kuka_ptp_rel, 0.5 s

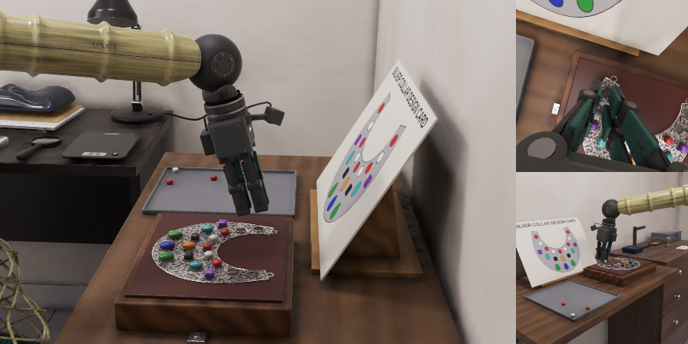R joints 123 42 55 89 -73 -67 30, 878 -279 942, 25 4 -97, 16 -99 0, 13. Torso joints 484. Base. Camera 1123 -1292 1380, -21 91 -35, 97 23 1

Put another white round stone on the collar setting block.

PTP_REL {A1 -0.57, A2 0.64, A3 -0.88, A4 -0.25, A5 -0.30, A6 1.08, A7 -0.95}
GRIP(8.0)
